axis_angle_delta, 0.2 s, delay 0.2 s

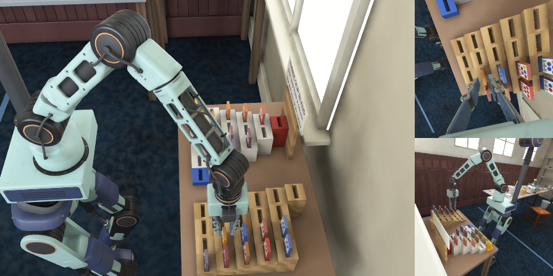R 470 -204 118, 0 1 -100, 100 0 0, 26. Base. Camera 383 -730 1153, 4 63 -78, 100 -7 0

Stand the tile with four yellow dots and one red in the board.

position: 0.0 0.1 -2.4; rotation: -0.67 -0.71 -0.22 0.1
base: 0.0 0.0 0.0
